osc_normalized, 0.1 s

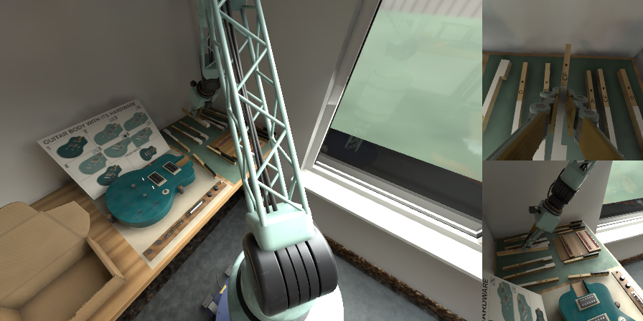R 842 -485 961, 59 -8 -80, -14 -99 0, 11. Base. Camera 29 145 1577, 42 -56 -72, -80 -60 0

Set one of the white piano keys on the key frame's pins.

[-0.003, 0.029, 0.001, 0.000, 0.000, 0.000, 1.00, 0.000, 0.000, 0.000]
